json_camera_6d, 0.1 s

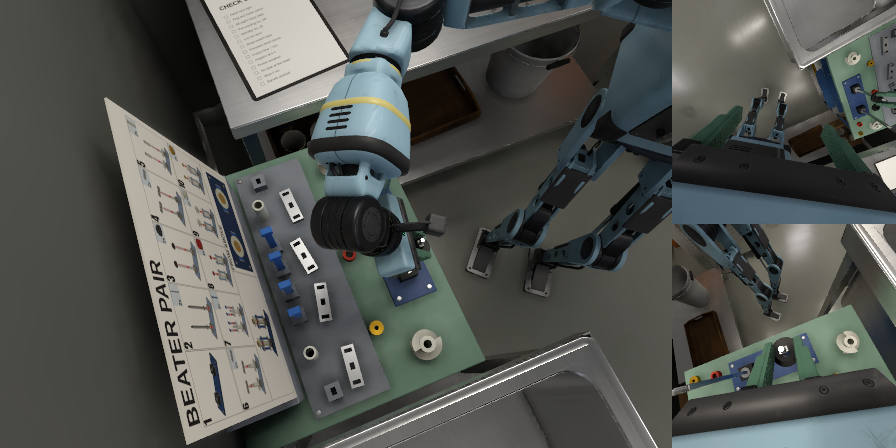R 137 34 688, 59 17 79, 19 92 -34, 27. L 489 27 381, 2 34 94, -94 -32 13, 110. Base. Camera 1629, -1 -34 -94
{"right": {"position": [0.137, 0.034, 0.688], "rotation": [0.787, -0.349, -0.510, 0.192, 0.922, -0.335], "gripper": 0.027}, "left": {"position": [0.489, 0.027, 0.381], "rotation": [-0.343, 0.886, -0.311, -0.939, -0.317, 0.131], "gripper": 0.110}, "base": [0.000, 0.000, 0.000]}

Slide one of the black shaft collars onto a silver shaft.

{"right": {"position": [0.137, 0.050, 0.734], "rotation": [0.788, -0.349, -0.507, 0.191, 0.922, -0.337], "gripper": 0.000}, "left": {"position": [0.488, 0.026, 0.380], "rotation": [-0.343, 0.886, -0.311, -0.939, -0.317, 0.131], "gripper": 0.110}, "base": [0.000, 0.000, 0.000]}
